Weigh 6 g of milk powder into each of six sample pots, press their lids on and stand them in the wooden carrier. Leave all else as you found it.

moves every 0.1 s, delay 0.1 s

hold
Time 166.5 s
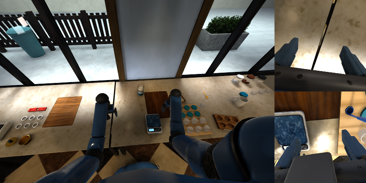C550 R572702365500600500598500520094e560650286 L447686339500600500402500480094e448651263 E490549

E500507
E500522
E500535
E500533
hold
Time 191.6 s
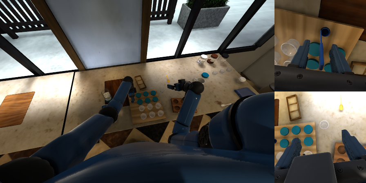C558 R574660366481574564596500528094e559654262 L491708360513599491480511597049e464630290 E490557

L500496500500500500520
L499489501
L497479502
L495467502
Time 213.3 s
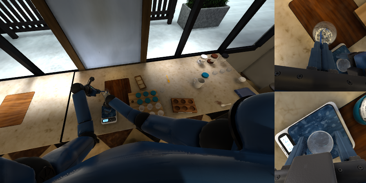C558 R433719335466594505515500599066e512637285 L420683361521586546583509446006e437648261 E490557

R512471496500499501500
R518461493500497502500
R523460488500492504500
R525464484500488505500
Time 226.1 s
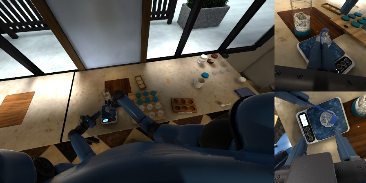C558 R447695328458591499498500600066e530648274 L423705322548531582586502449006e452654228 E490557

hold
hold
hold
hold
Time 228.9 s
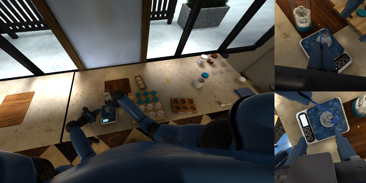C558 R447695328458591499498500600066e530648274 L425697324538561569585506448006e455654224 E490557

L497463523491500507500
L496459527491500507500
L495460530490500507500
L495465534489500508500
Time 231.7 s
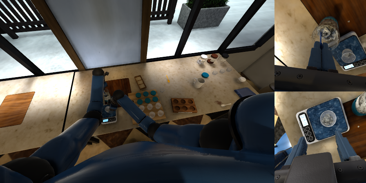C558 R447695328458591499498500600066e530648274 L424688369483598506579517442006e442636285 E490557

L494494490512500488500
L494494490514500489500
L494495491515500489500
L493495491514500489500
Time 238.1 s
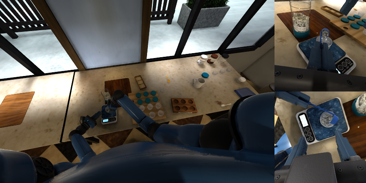C558 R448695327458591499498500600066e531648274 L424705322548533582586502449006e453654227 E490557

hold
hold
hold
hold
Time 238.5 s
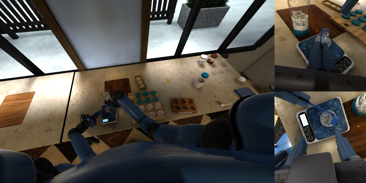C558 R447695328458591499498500600066e530648274 L424704323546538580586503449006e453654227 E490557

L500506499507500494500
L500511498514500489500
L498513497516500487500
L497511498513500490500
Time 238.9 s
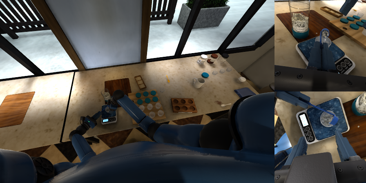C558 R447695328458591499498500600066e530648274 L424707322549525584586501449006e450654230 E490557

L498501500501500500500
L501492501489500509500
L503490500489500509500
hold
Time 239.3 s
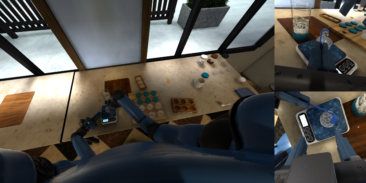C558 R448695327458591499498500600066e531648274 L423708322550517585586501449006e449654230 E490557

L500499500
hold
hold
hold
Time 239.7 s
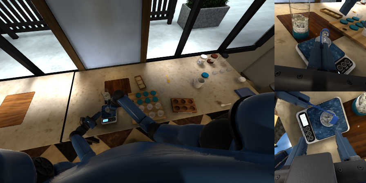C558 R447695328458591499498500600066e530648274 L423706322549526583586502449006e450654229 E490557

hold
hold
L501496500496500503500
L501492501491500506500
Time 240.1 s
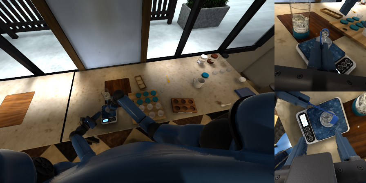C558 R447695328458591499498500600066e530648274 L423706322549526583586502449006e450654229 E490557

L502489502488500509500
L503487503487500511500
L503486504486499511500
L503486504486500511500
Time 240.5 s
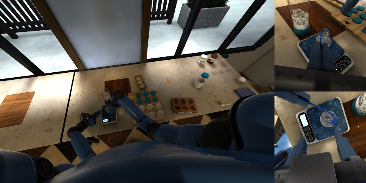C558 R447695328458591499498500600066e530648274 L424702323544546577586504449006e455654225 E490557

L503486505486500511500
L503486507486500510500
L501479513489500508500
L497469519492500506500
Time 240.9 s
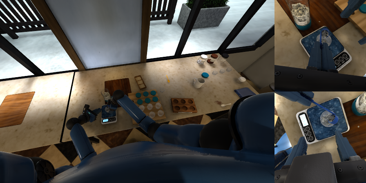C558 R447695328458591499498500600066e530648274 L425696325535568565585506448006e454654224 E490557

L495462524493500505500
L494459528493501505500
L494462532492501506500
L494469537490500507500
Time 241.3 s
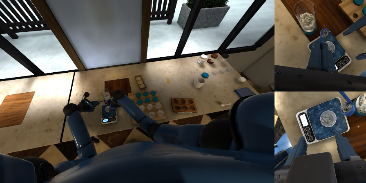C558 R447695328458591499498500600066e530648274 L423680336528578556584508447006e446654236 E490557

L495481543488500509500
L496490547487500511500
L498497543487500511500
L499502535487500510500
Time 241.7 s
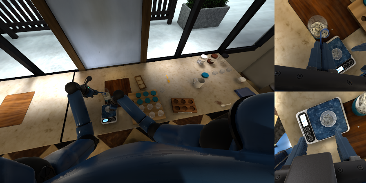C558 R447695328458591499498500600066e530648274 L421671354517590541583509445006e437648261 E490557

L502510523487500511500
L505516513487500511500
L507521509486500511500
L507523508486500511500
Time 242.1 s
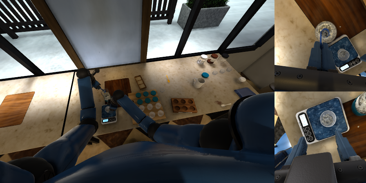C558 R447695328458591499498500600066e530648274 L421675365502598521582510443006e437640278 E490557

L507526508489500511500
L506529507493500511500
L505530505497500509500
L504528503500500506500
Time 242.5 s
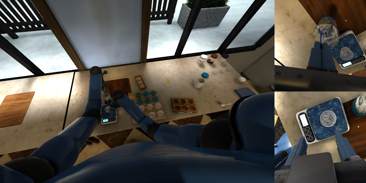C558 R447695328458591499498500600066e530648274 L424687369486599503580513441006e442634288 E490557

L501523501
L500518499499500499500
L501511497496500497500
L502503495493500497500
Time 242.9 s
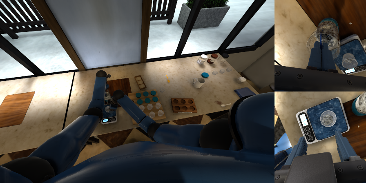C558 R447695328458591499498500600066e530648274 L425698370481598502579516441006e443632290 E490557

L503492495492500497500
L502485495493500497500
L499479498497500495500
L495477500501500494500
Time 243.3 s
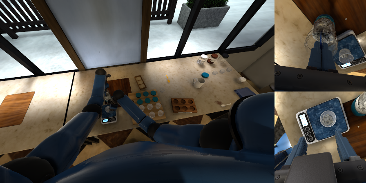C558 R447695328458591499498500600066e530648274 L426696368486599492580507440006e442629293 E490557

L494481500508499496500
L494487498514499498500
L494491495516499495500
L493493493515500491500
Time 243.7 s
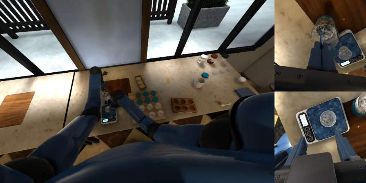C558 R447695328458591499498500600066e530648274 L424688368492600503580508441006e440634287 E490557

L493494491515500490500
L493495491515500489500
L493495491514500489500
L493495492514500489500
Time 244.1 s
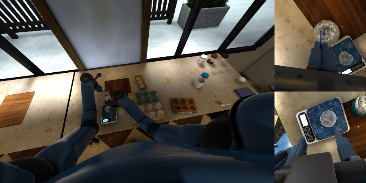C558 R447695328458591499498500600066e530648274 L421685364506596526582510444006e437643273 E490557

L495493494511500491500
L497487496506500495500
L501476501499500501500
L505469503493500506500
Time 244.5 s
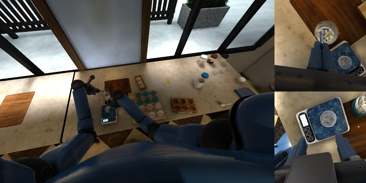C558 R447695328458591499498500600066e531648274 L418681361518589541583509445006e436647265 E490557

L508474493491500507500
L510484479492500506500
L511494468494500504500
L511503463496500503500
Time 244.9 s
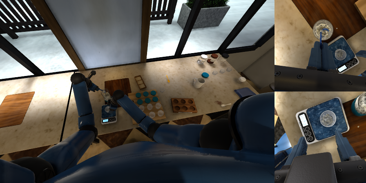C558 R447695327458591499498500600066e530648274 L421670357509594531582510444006e437645268 E490557

L509514463498500501500
L508523466500500499500
L507529470502500498500
L507532472502500498500
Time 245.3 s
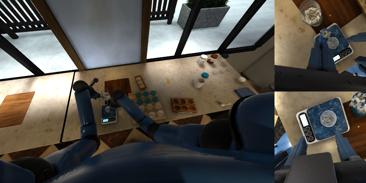C558 R447695328458591499498500600066e530648274 L426676342508596528582510444006e442651255 E490557

L507531474503500498500
L505528477504500497500
L501520483508500494500
L497512489512500491500
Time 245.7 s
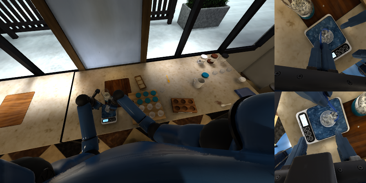C558 R447695328458591499498500600066e530648274 L429689331511594533583510444006e446654238 E490557

L495507494513500491500
L496505496510500492500
L498503498505500496500
L500501499502500499500
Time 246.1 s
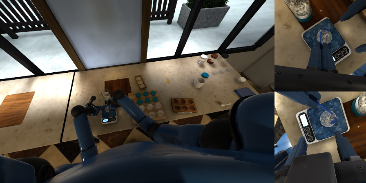C558 R447695328458591499498500600066e530648274 L427693327523584549584508446006e450654228 E490557

L500500500
hold
hold
hold
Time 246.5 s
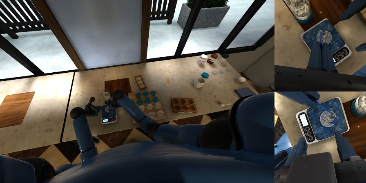C558 R447695328458591499498500600066e530648274 L427694327523583550584509446006e450654227 E490557

hold
L498506497509500493500
L496511495515500488500
L498503498504500496500
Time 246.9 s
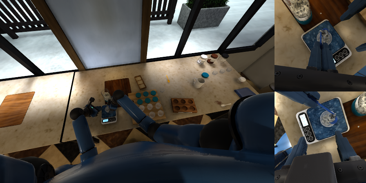C558 R447695328458591499498500600066e530648274 L427695327527580554584508446006e451654226 E490557

L503493503490500508500
L504492504490500508500
L501497502496500503500
hold
